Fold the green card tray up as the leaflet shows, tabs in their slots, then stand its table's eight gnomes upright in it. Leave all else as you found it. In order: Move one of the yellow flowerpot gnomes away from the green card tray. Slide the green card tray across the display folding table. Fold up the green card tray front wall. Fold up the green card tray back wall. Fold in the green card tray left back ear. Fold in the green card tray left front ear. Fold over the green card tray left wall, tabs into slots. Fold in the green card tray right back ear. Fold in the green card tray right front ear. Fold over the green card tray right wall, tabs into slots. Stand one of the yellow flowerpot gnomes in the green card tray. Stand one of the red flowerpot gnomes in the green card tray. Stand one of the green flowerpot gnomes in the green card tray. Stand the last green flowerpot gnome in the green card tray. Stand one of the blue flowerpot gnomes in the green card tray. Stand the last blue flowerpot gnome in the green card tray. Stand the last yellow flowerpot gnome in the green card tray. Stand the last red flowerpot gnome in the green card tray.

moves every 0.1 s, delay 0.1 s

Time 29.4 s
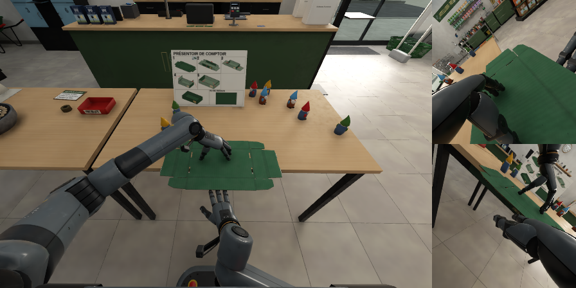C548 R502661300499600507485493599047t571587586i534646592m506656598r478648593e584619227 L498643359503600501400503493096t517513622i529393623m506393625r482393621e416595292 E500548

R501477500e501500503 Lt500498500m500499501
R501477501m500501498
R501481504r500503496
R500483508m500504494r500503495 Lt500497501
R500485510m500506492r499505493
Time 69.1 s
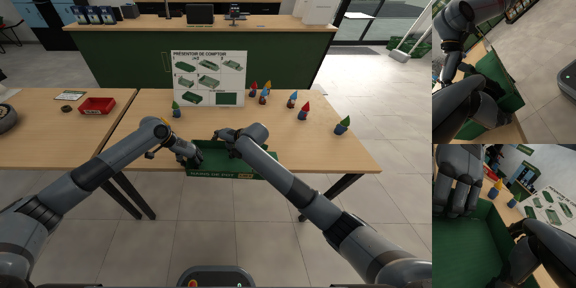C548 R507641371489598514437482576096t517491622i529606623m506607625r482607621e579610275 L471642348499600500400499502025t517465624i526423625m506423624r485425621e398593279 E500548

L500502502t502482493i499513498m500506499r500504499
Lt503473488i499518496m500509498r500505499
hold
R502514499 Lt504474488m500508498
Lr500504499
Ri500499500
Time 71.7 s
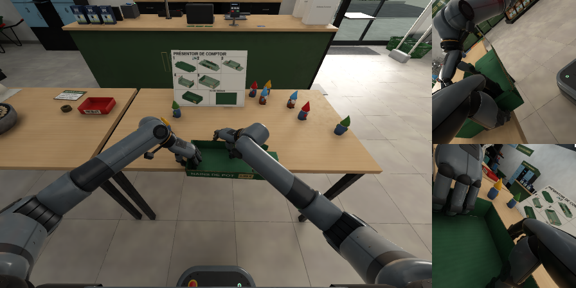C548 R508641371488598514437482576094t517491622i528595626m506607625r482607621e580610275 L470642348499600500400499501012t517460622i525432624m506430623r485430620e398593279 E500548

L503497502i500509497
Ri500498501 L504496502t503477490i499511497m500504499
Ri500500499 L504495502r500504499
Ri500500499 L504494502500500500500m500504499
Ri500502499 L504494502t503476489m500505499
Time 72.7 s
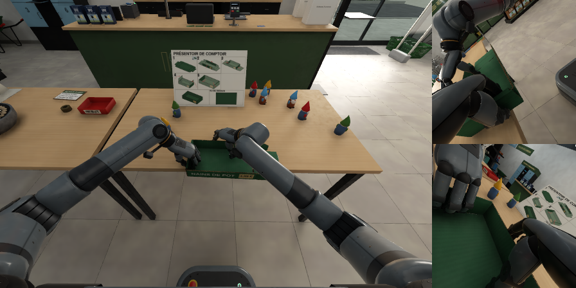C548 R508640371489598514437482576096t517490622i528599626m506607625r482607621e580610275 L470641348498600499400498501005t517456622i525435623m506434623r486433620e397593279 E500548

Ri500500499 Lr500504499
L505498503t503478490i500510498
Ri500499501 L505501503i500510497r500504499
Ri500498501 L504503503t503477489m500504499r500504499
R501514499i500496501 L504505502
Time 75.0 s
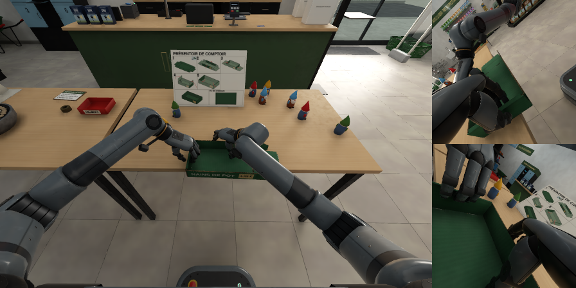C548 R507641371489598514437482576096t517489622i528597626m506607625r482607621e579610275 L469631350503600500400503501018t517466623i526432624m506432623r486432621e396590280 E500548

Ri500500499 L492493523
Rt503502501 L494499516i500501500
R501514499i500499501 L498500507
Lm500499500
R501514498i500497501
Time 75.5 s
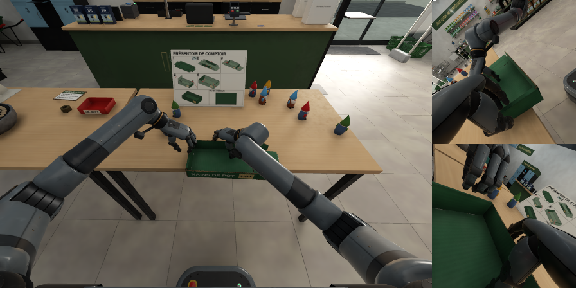C548 R507641371489598513437482576096t517489621i528598625m506607625r482607621e579610275 L467627357505600499400505501023t517473624i525433625m506434624r486433621e398588284 E500548

Ri500498500
Ri500500499
Ri500502499
R501514498t502503500i500499500
Ri500498501
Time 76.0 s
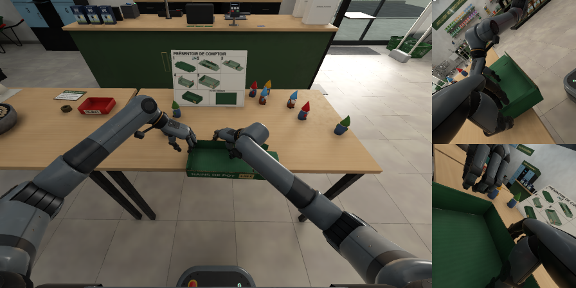C548 R508641371489598514437482576096t518489622i528599625m506607625r482607621e579610275 L467627357505600499400505501024t517473624i525433625m506433624r486433621e398588285 E500548

Ri500497501
hold
Rt502502501
hold
Ri500496501 L501504502
L503508502
L504513501
L501515501
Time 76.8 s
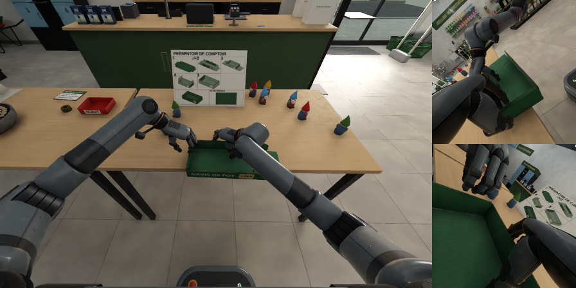C548 R508641371488598514437482576096t517489621i528598625m506607625r482607621e580610275 L467628358505600499400505501024t517473624i525433625m506433624r486433621e399588285 E500548

L499516501m500500501
L497519501
L496520501499500501500m500498503
Li500498501
L496515502i500497501m500497504
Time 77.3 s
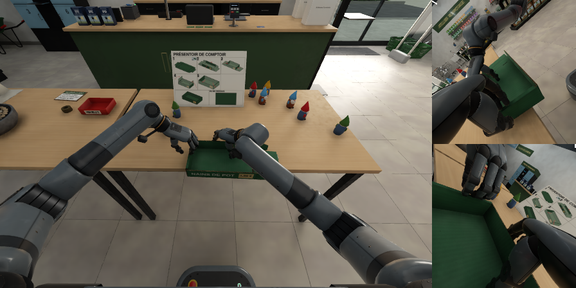C547 R507641372488598514437482576095t517491622i528598625m506607625r482607621e579610276 L468631359507600501400507502022t517473624i525435624m506435622r486433621e399590285 E500548

L497506502
R500515500 L497498501i500496501m500496505
L499491501m500496504
L500488501i500501500m500497503
Lm500500499
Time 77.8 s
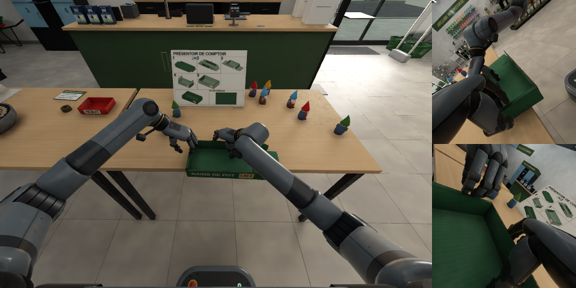C548 R507640371489598514437482576096t517489622i528596626m506607625r482607621e580610275 L468628357506600500400506501025t517473624i525431625m506431626r486433621e399589284 E500548

Lm500502498
R501514499 L501501502
hold
Ri500500501
hold
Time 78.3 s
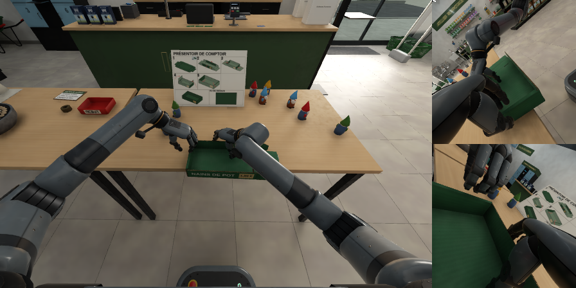C548 R507641371489598514437482576096t517490622i528597626m506607625r482607621e580610275 L468626358505600500400505501024t517473624i525433625m506433625r486433621e399588285 E500548

R501514499502501502500t502508503m500498500r500498500 Lt500502500i500499500m500499500r500499500
R503509500502506502500t500515503i500502500m500493500r501493500 Lt500507500i501493500m500493500r499493500
R506503502502512502500t500519502i500503499m500488500r501488500 Lt500513500i501488500m500488500r499489500
R505491502502510502500t500516501i500504499m500488500r501489500 Lt500516500i502484500m500486500r499485500
R502477502t500513500m500488500r501489500 Lt500518500i502483500m500484500r498483500
R506464500502499501500t500509500m500488500r501489500 Lt500518500i502482500m500482500r499484500
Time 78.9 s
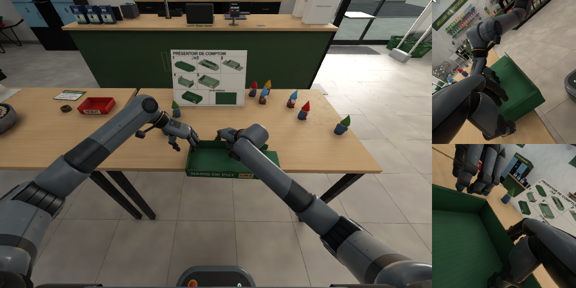C548 R509639371490598515446482582077t517504624i528599626m506596624r483596621e577612272 L468626357505600500400505501046t517484624i526422625m506422625r485422621e399588284 E500548

R514459499501496501500t500512500m500488500r501489500 L501500499t500515500i502483500m500481499r498481500
R530471502501492501500t500508500m500488500r501489500 L513499500500500501500t500517498i501486499m500482499r499485500
R546490505501488500500m500488500r501488500 L529499500500499502500t500512498r499490500
R555503506500485500500t500502500m500495500r500495500 L538499500500498503500i501495498r499494500
R557505505500484500500m500496500r500495500 L540498500500498503500m500498500
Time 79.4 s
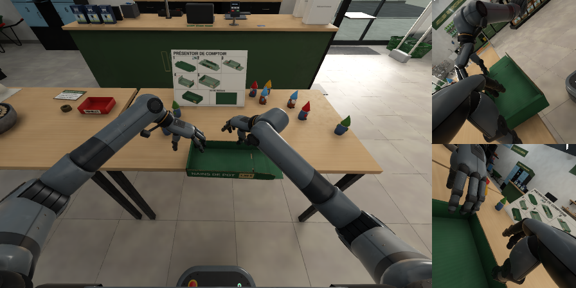C548 R521624372487598516438479576057t517516624i529602625m506578625r485579621e588606274 L474626357504600499400504501096t517510623i529397624m506395624r482397621e402588286 E500548

R556504505500484500500m500498500r500497500 L538498500500498502500
R555504505500485500500t500502500 L537499500500498502500r500499500
R555503506500485500500t500503500 L530508500500499502500i500499500
R553504507500485500500t500502500i500498501m500499500r499508500 L521519500
R536502505500489500500t501513497i499491502m500495499 L511518499501499501500e505503500
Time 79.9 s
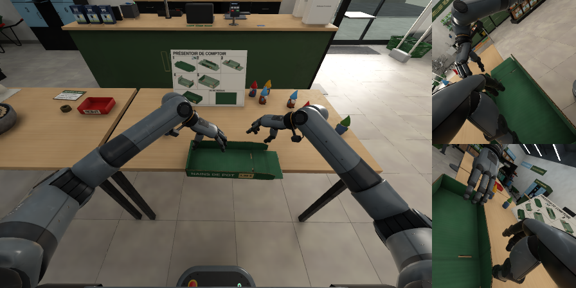C548 R551626375482598513419478555052t517519624i529602625m506573625r485574621e602595272 L493626357499600499400499498096t517513622i529394623m506393624r482393621e412589294 E500548

Rt500501500i500497500m500501500r500498500
R501500499i499494499m500501500r500495500
Ri499494498 L498500500500500499500
Ri499491499r500497500 L500500500
R501501500i499489500
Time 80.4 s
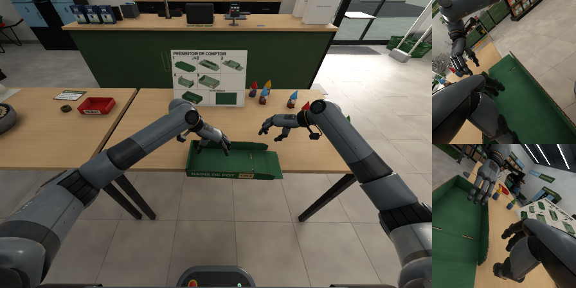C548 R560627376481597512414478547045t517521624i528593625m506573624r485575621e603593274 L496631357498600500400498497096t517513622i529394623m506393624r482393621e414590294 E500548

Ri499487500 L501500500
Ri499488500 L500500499
Rt500504499i500499500m500499500 L500499498
Rt501515496i500496499m500496499
Rt500499500i500497500m500501500
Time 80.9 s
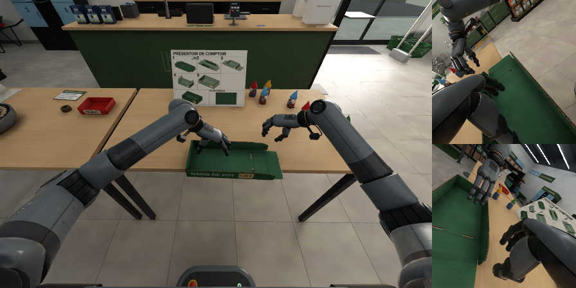C548 R560627376481598511414478547037t517521624i526577625m506573624r485573621e603593274 L496631357499600500400499497096t517513622i529394623m506393624r482393621e413590293 E500548

Rr500501500
Ri500497501
R499499500i500498500 L499505501
R497497502499500500500 L498520502500500499500
R495500504 L498532503
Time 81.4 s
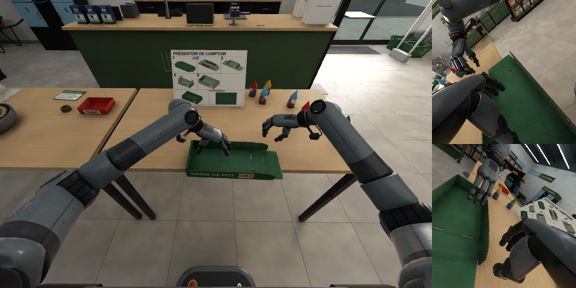C548 R560627376481598511414478547036t517521624i526573625m506573624r485574621e603593274 L495632357499600500400499497096t517513622i529394623m506393624r482393621e413590293 E500548

R496512503499500499500 L498528502501500499500
R498524501 L499519501
R500526500 L500514500
R500522494 L500512499
R498515480 L499512499
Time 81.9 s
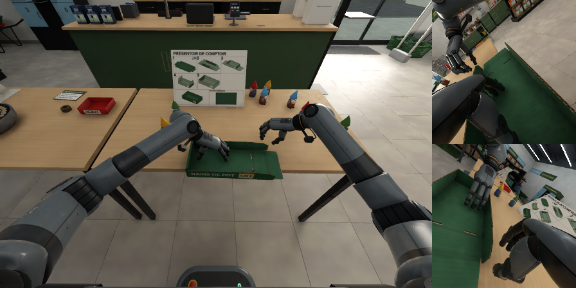C548 R559634377482598510414479547036t517521624i526573625m506573624r485574621e600594276 L495643358501600501400501497096t517513622i529394623m506394624r482393621e415594291 E500548

R495508467
R490503461 L499511500
R484502462 Lm500499502
R477501467 Lm500498502
R473501473499500501500
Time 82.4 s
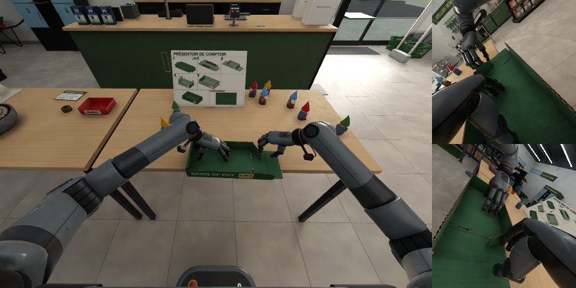C548 R554638361482598511414479547036t517521624i526573625m506573624r485574621e605599261 L495643359503600502400503497096t517513622i529394623m506394624r482393621e415595292 E500548

R471502480e496509487
R470502490
R468501503 Lm500497501
R469501514 Lt501499500
R476501524
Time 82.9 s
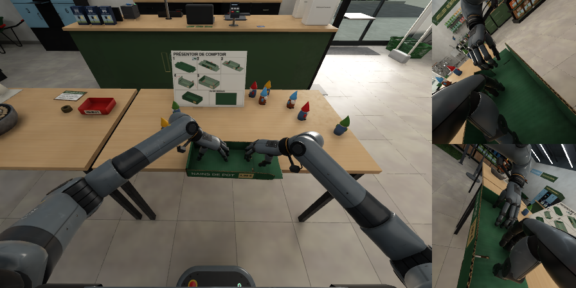C548 R539638352482598510415479548036t517521624i526573624m506573624r485573621e603603257 L495643359503600502400503497096t517513622i529394623m506394624r482393621e415595292 E500548

R485501526r500500499
R493501517 Lm500497501
R504501504
R520502490 Lm500497501
R533501482500496500500r500502501
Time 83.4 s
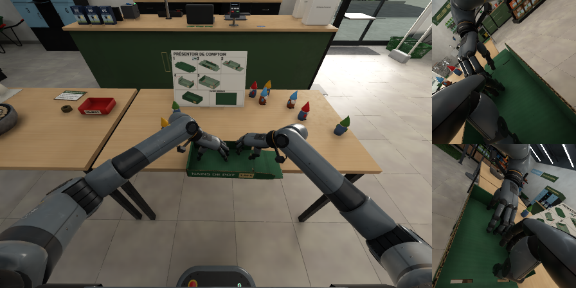C548 R532638360482598510414479547036t517521624i526573624m506573624r485572620e598604266 L495643359503600502400503497096t517513621i529394623m506393625r482393621e415595291 E500548

R537495484500485500500 Lm500497501
R536489489499476500500 Lt500499500
R534486487499473500500r500499500
R530487478499476500500 L500512499t500498500
R521492463499485500500 Lt500497501
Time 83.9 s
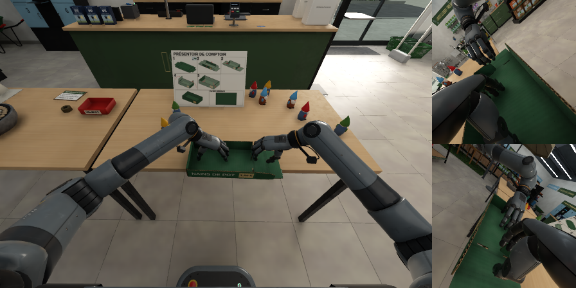C548 R549634351480598505405479521036t517521624i526573624m506573624r485574621e607597262 L495643359504600502400504497096t517513621i529394623m506393625r482393621e415595291 E500548

R511496452 Lt500496501
R506498447 Lt500495501
R505503451 Lt501494501
R504516464 Lm500497500
R503524485
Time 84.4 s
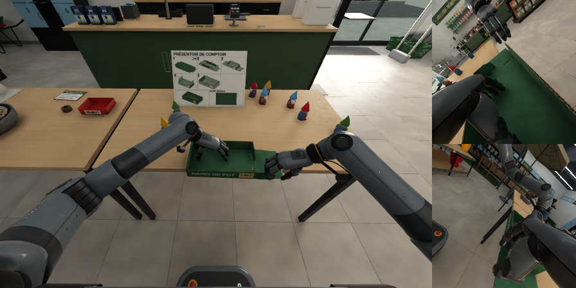C548 R556631326480598503403479509036t517521624i526573624m506573624r485573621e616592243 L495643359503600502400503497096t517511622i529394623m506392625r482393621e415595291 E500548

R502520514 Lt501497501
R501510535
R498504541
R494502536
R489500530
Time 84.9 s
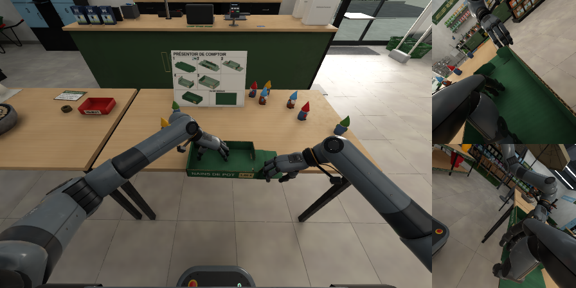C548 R556638333479598502403479508036t517521624i526573624m506573624r485573621e612595249 L495643359503600502400503497096t517511622i529394623m506393624r482393621e415595291 E500548

R485500525r500501500
R481501520
R477501514
R474501506
R474501499
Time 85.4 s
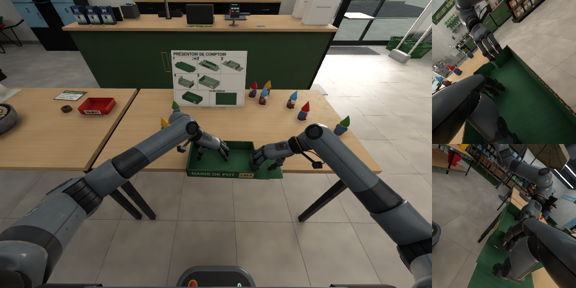C548 R547638344479598502403479508035t517521624i526572624m506573624r485573621e607598261 L495643359503600502400503497096t517510622i529394623m506393624r482393621e415595291 E500548

R476501491
R482501488i500502500
R491501492
R502501500 Lt500498500
R518502507i500503501
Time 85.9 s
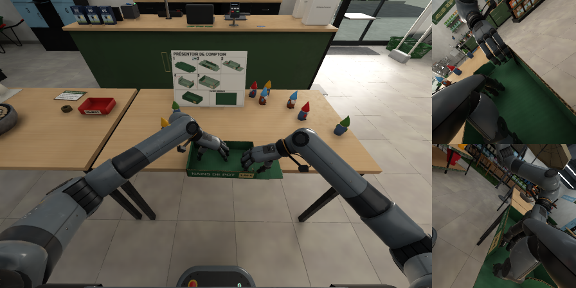C548 R536638341480598502403479509035t517521624i526571624m506573624r485573621e605600261 L495643359503600502400503497096t517510622i529394623m506393624r482393621e415595291 E500548

R534501511
R543500508 Lt500497501m500498501
R544500500499500502500
R544502493500500507500i500499499
R543505489500499513500
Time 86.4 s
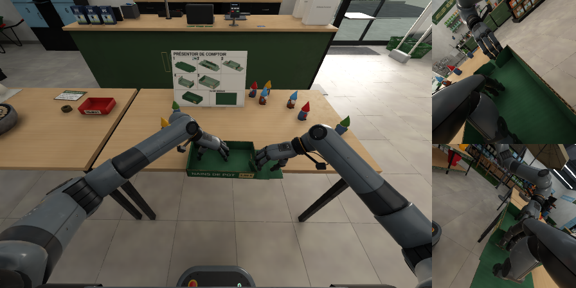C548 R553638342478598502403478509037t517521624i526574625m506573624r485573621e609597258 L495643359503600502400503497096t517511622i529394623m506393625r482393621e415595291 E500548

R542509485500499518500i500499500
R540511483501500521500
R539512481501500523500
R534510484501500521500 Lt500497500
R519507492500500512500 Lt500498500
